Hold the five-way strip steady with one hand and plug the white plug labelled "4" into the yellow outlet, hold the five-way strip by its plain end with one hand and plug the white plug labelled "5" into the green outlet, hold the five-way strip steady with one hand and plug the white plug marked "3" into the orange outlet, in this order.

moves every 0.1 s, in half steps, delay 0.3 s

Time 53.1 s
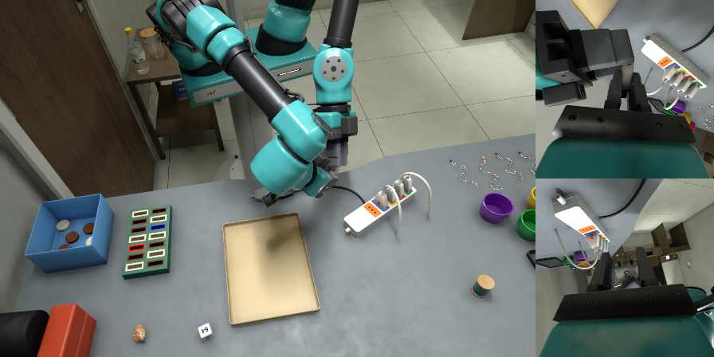C550 R521662383548574547440488579035 L526655383500578437567547558013

hold
hold
L502500502
R498500498 L504500502
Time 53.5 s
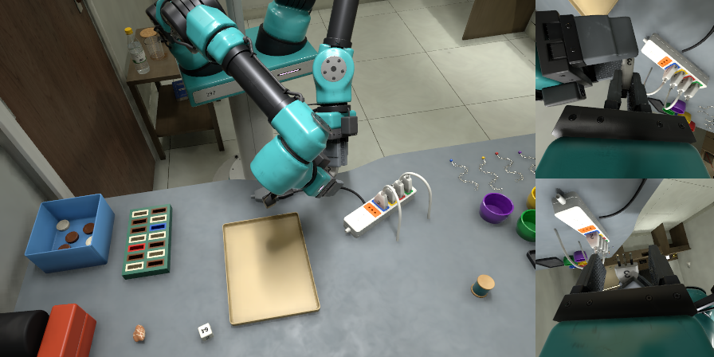C550 R521662383548574547440488579068 L526655383500578437567547558013

R496502496 L510498507
R492502493 L515494511
R499506488 L525494512500500496500
R510514479496502502500 L531496510503502488500
R528528468490502501500 L540502503506502478500
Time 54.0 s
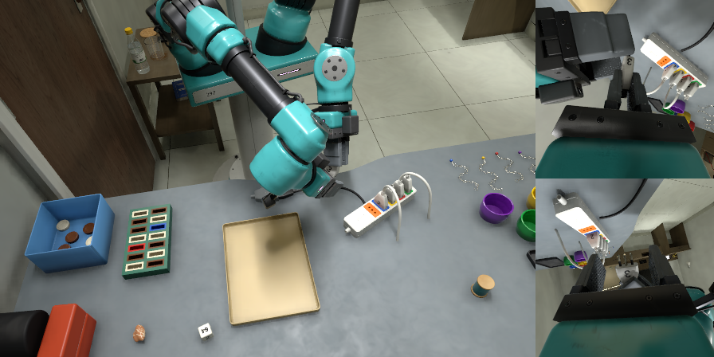C550 R520662382548574547440488579068 L527655384500578437567547558013

R545544457486502501500 L548512495508502467500
R551558455484502503500 L555528490515504459500
R549564459484502503500 L555538490521506455500
R542560467488502501500 L549542493521506459500
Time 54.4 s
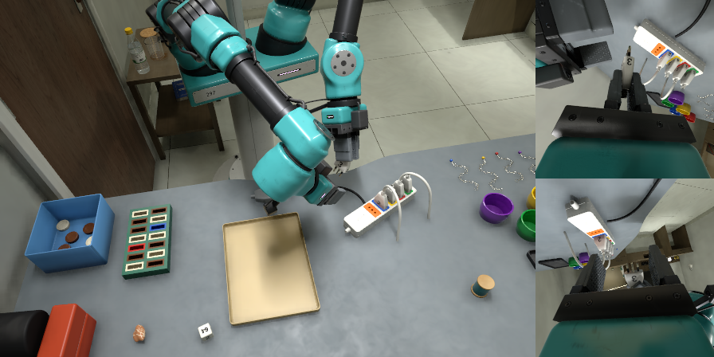C550 R524667376548576543441491580068 L535654386509579439572537558013

R530548478492502501500 L536538495516504471500
R517528487494502500500 L522524498511502483500
R506512494 L508512501
hold
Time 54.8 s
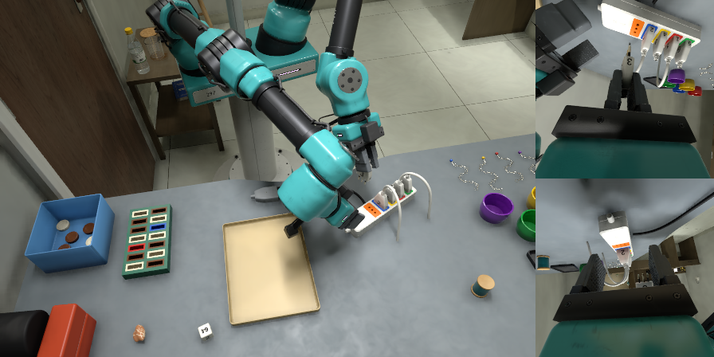C550 R532678369547581536442498581068 L545661384528581448581509558013

hold
hold
hold
hold
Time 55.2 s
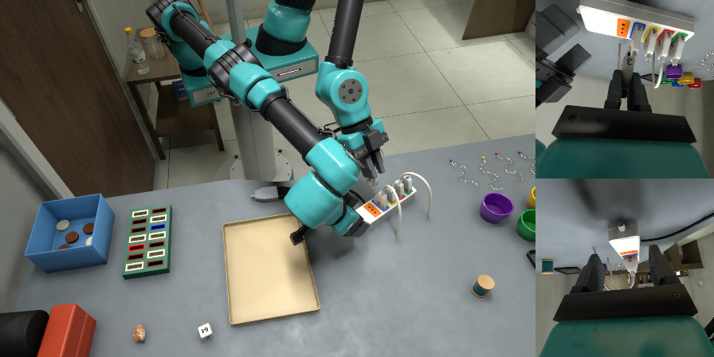C550 R534682368547582533443500582068 L548665384534581452582500558013

hold
R502508502 L495504492500500498500
R504516502 L491510483
R504524504 L498522478
R504528504498498502500 L506534476
R504528502 L512536477
R504530502500500500500 L511534481
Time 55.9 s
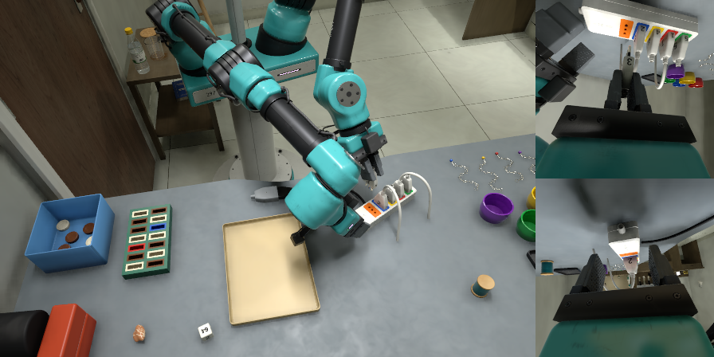C550 R535684368547582533443500582068 L547666381534581452582499558013

R502524502 L511526487
R502516502 L507520490
R500508500 L504508494
hold
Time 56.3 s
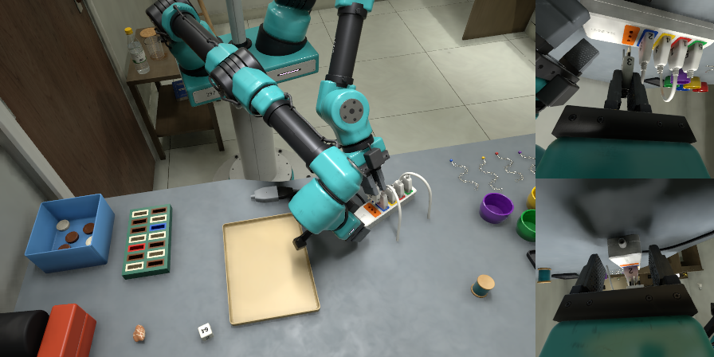C550 R536690369547582533442500582068 L549673377535581452582499558013

R500500500
hold
R500500500500500500460
R500500500500500500460
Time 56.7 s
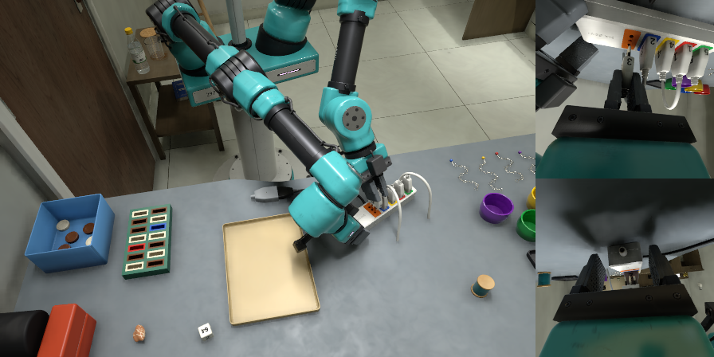C550 R536692369547582533442500582068 L550675376535581452582499558013

R500500500500500500460
R500500500500500500460
R500500500500500500490
R500500500500500500490
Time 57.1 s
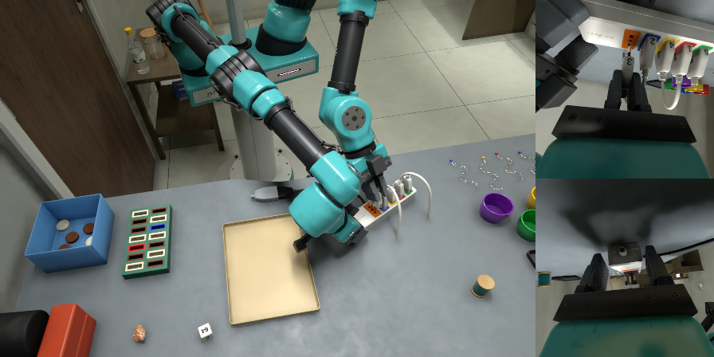C550 R536692369547582533442500582054 L550675376535581452582499558013

R500500500500500500490
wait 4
L500506500
L500510502500500498500
L500514502
L500514500
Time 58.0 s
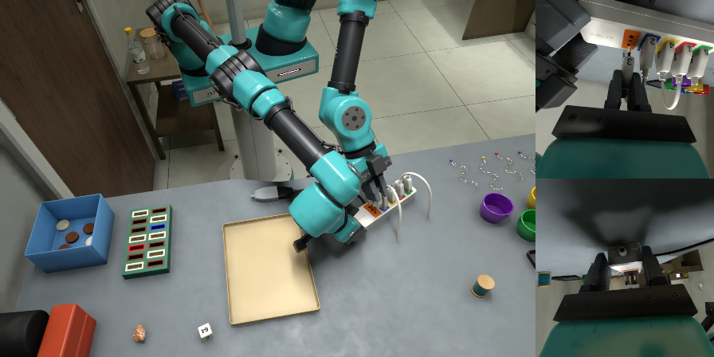C550 R536692369547582533442500582049 L550676376535581452582499558013

L500514500
L500514500
L500514500
L500514500
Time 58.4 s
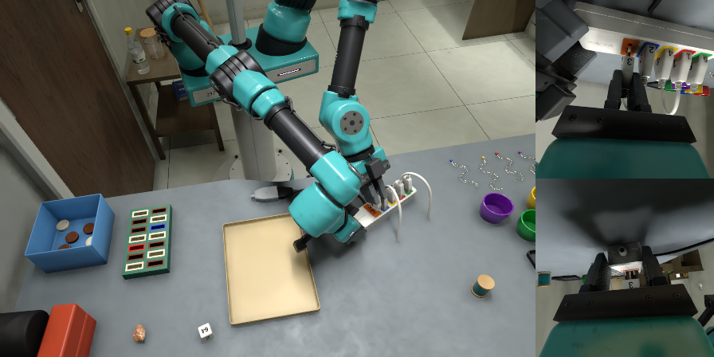C550 R536692369547582533442500582049 L550679376535580452582499558013

hold
hold
hold
hold
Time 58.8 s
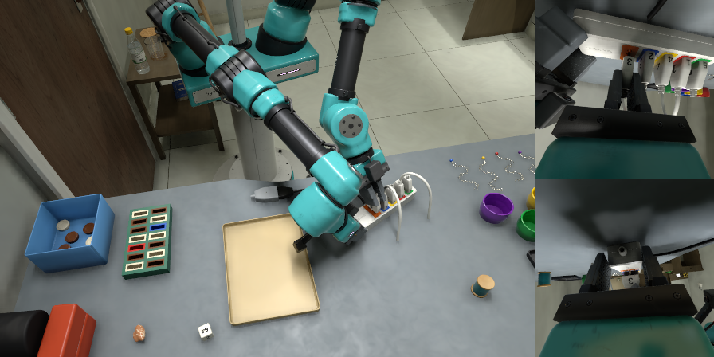C550 R536692369547582533442500582049 L550681376535580452582499558013

L500514500
L500522500
L500528500
L500532500
L502536498
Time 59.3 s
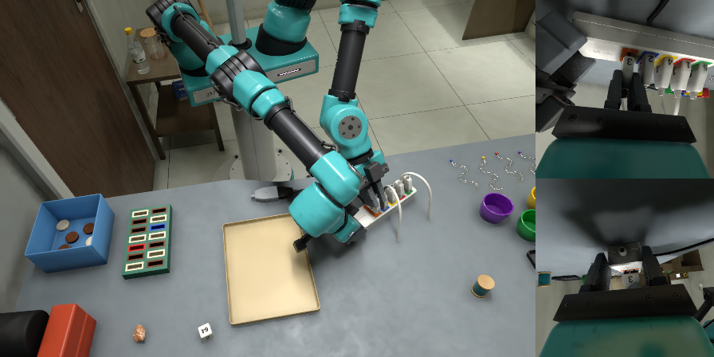C550 R536692369547582533442500582049 L550682376536580452582498558013

L502536498
hold
L500524500
L500514500
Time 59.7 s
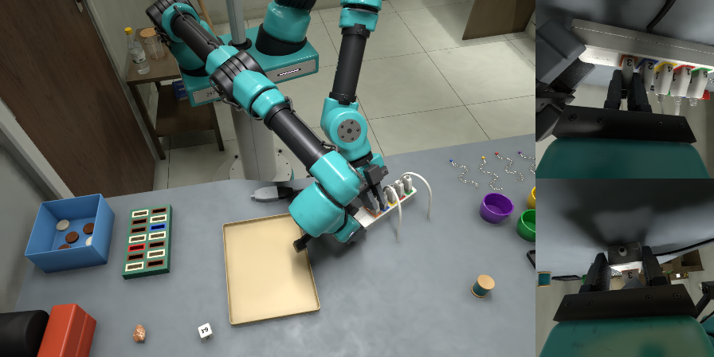C550 R536692369547582533442500582049 L550684376535580452582499558014

L500504500
L500496500
L500490500
L500488500
hold
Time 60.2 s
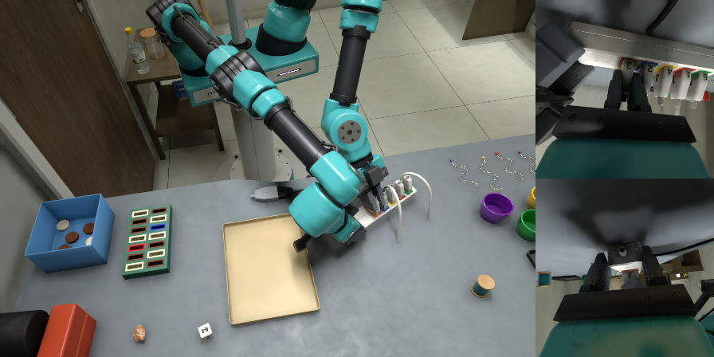C550 R536692369547582533442500582049 L550684376535580452582499558013

hold
hold
hold
R500506500498500502515 L500494500500500500510
L500494500500500500503
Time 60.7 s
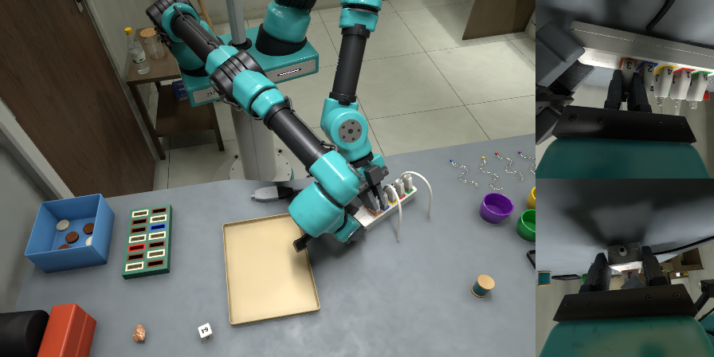C550 R536691369547582534442500582049 L550684376535580452582499558013

hold
hold
R500498500
hold
R498488498 L496496504
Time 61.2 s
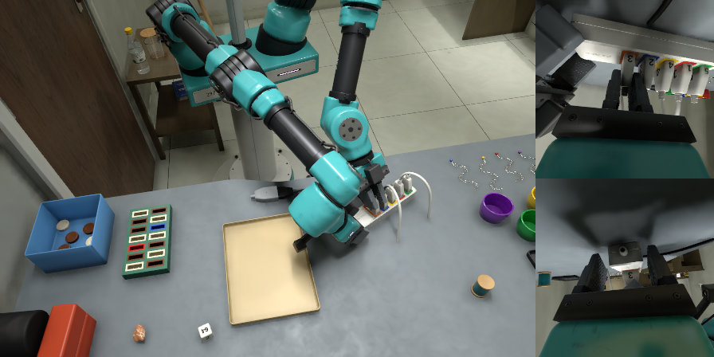C550 R536692369547582533442500582064 L550683376535580452582499558016

R496474496 L493484508
R492458495 L489470513
R488446495 L486462521
R487442491 L480452529
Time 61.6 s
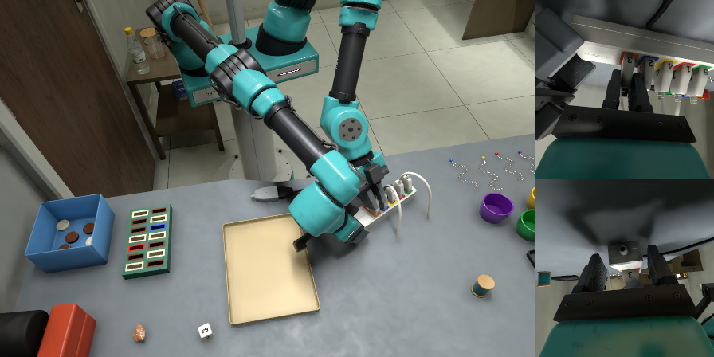C550 R536691369547582533442500582064 L549682376535580452582499558016

R487450489 L476442532
R491468489 L478434535
R495484492 L484428531
L492434524
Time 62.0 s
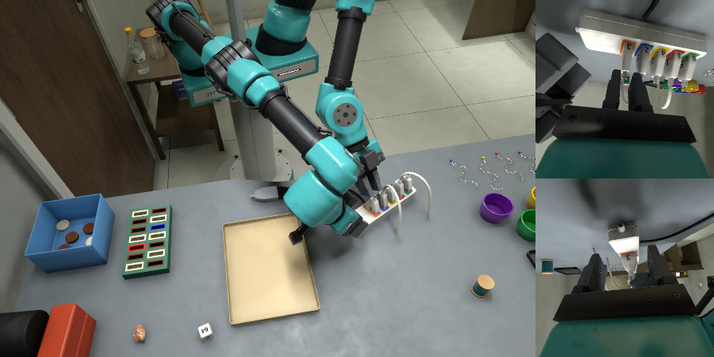C550 R533679367547582533442500582064 L546673382535580452582499558016

L499450516
L501474508
R500500500 L502490502
L502498500
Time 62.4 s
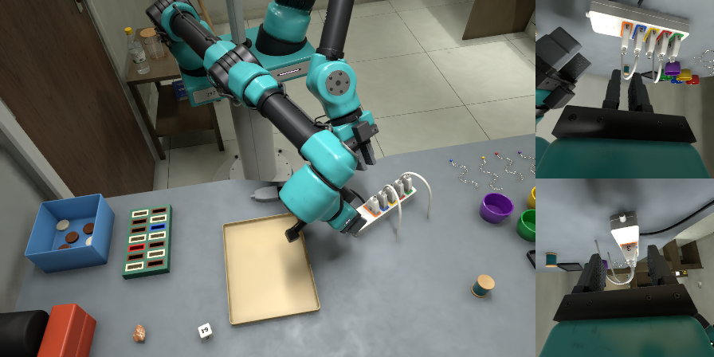C550 R532675366546582533442500582064 L543659387535580452582499558016

hold
hold
R494494504500500500530 L501494508500500500540
R485488511 L505488518500500500540
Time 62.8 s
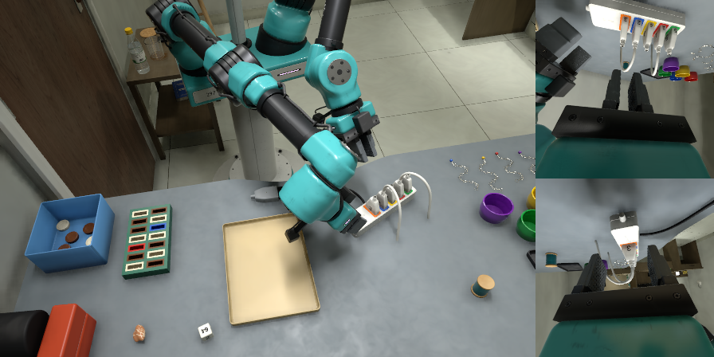C550 R532676366547582533442500582064 L543656389535580452582499558016

R479480515 L506482524500500500540
R468476524 L510476535500500500540
R458464531 L513466549500500500540
R447454538 L516458561500500500540
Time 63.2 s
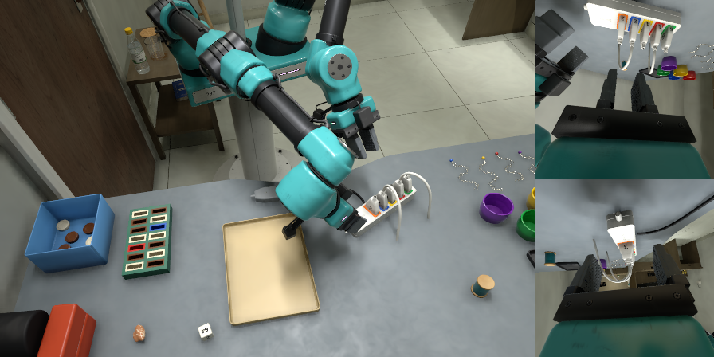C550 R529674368547582533442500582088 L544654392535580452582499558034

R445456540 L518458563500500500540
R451458537 L516460557500500500533
R464470526 L513470543
R479484515 L508484525
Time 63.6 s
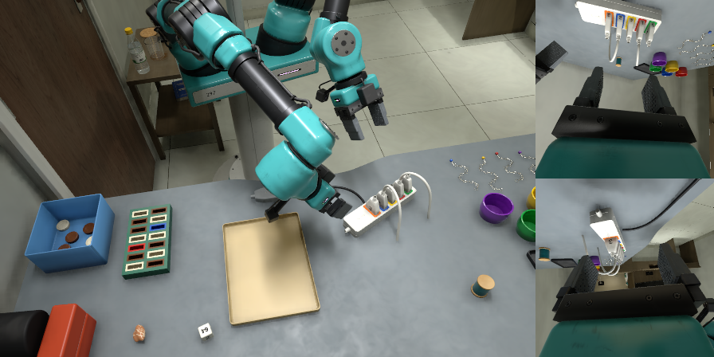C550 R520666374547582533442500582094 L547646402535580452582499558066

L503494510
R498500502
hold
hold
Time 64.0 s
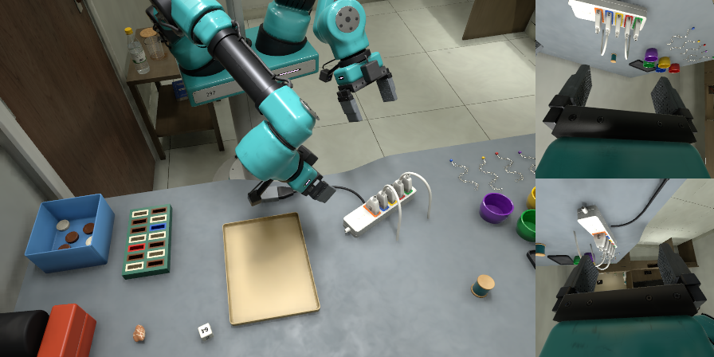C550 R514661379547582532443500582094 L549641410535580452582499558094

hold
hold
hold
hold
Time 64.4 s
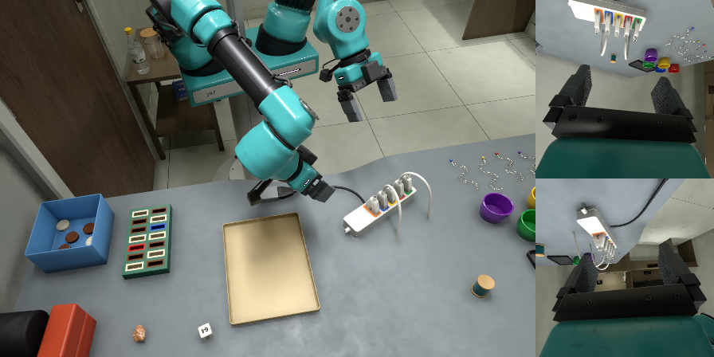C550 R514661379547582533442500582094 L549641410535580452582499558094

hold
hold
hold
hold
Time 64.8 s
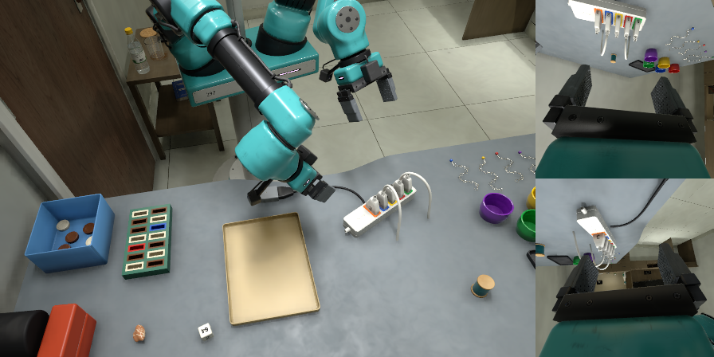C550 R514661379547582533442500582094 L549641410535580452582499558094

done
